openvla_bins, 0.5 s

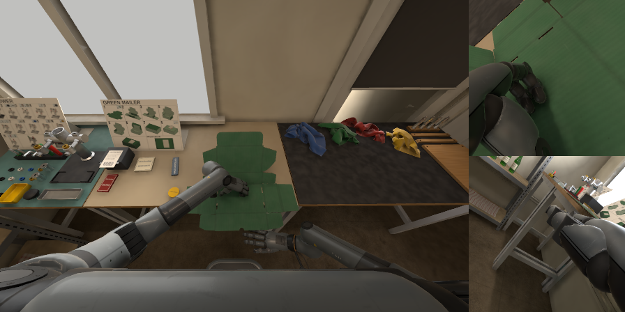R 130 416 735, -40 49 78, -89 -41 -20, 28, tips 58 103 73, 33 143 97, 6 153 102, -22 144 97. L -4 195 792, -11 61 79, -99 -2 -11, 82, tips 18 17 120, 27 -81 104, 6 -82 108, -16 -79 105. Base. Head 0 52. Camera 1548, 0 -62 -79

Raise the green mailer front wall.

128 103 108 129 131 125 75 128 128 128 128 128 128 128 128 128 128 128 128 128 128 128 128 128 128 174 128 128 128 128 128 128 128 128 128 128 128 128 128 128 128 128 128
